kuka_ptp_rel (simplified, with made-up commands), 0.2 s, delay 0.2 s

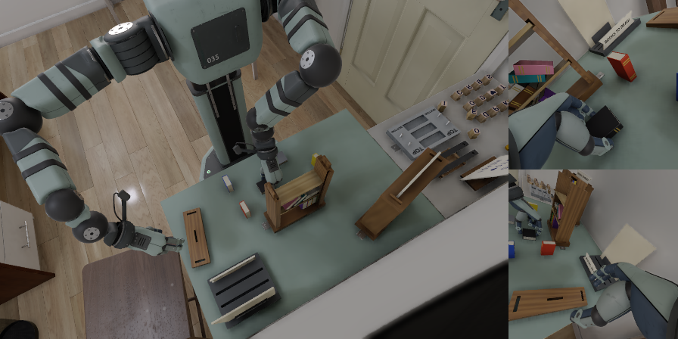R joints 105 80 57 95 39 -27 -96, 441 -357 141, -17 25 -95, 81 58 1, 56, tips 13 5 104, 20 75 105, 5 73 105, -8 34 55. L joints 93 -11 42 108 50 47 30, 384 -32 13, -2 -18 -98, -100 1 2, 28, tips 12 -10 105, 12 -63 106, 6 -38 52, -8 -36 47. Torso joints 777. Base. Camera 748 -182 891, -44 14 -89, 46 88 -9

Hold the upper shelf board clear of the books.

R: GRIP(24.9)
R: SET_thumb({thumb_x 0.0, thumb_y 4.6, thumb_z 0.1})
R: SET_index({index_x 0.0, index_y -6.5, index_z 0.2})
R: SET_middle({middle_x 0.0, middle_y -5.8, middle_z 0.0})
L: GRIP(40.0)
L: SET_thumb({thumb_x 1.0, thumb_y 0.0, thumb_z 0.0})
L: SET_index({index_x 0.0, index_y -3.7, index_z 0.0})
L: SET_middle({middle_x 0.0, middle_y 0.0, middle_z 2.0})
L: SET_ring({ring_x 0.0, ring_y -0.8, ring_z 3.3})
